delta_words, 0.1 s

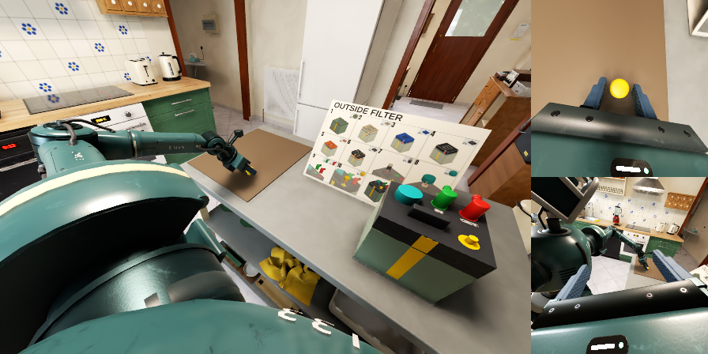R 309 32 24, -89 7 45, 40 -36 84, 110. L -66 426 577, 47 78 41, 66 -1 -75, 46. Base. Head 48 39. Camera 455, 0 63 78, 100 0 0

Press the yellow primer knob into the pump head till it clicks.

L close 40 B500500500
